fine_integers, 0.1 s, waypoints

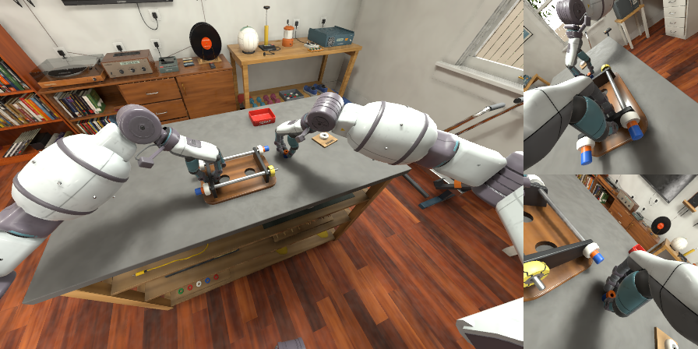R 727 -233 32, 3 -6 -100, 88 47 0, 13, tips 21 40 153, 34 73 154, 9 74 155. L 628 71 61, 0 0 -100, -14 99 0, 7, tips 22 -43 153, 30 -70 155, 6 -71 154. Camera 220 -17 518, 63 -14 -76, -22 -98 0
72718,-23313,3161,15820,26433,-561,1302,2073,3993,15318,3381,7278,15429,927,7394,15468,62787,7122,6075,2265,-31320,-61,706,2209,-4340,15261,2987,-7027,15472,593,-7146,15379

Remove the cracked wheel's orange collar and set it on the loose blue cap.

72718,-23311,3060,15819,26433,-562,1456,2073,3893,15318,3381,7378,15429,927,7394,15368,62823,7150,6069,2260,-31326,-77,0,2364,-5793,14778,2924,-5848,15052,618,-6756,15210
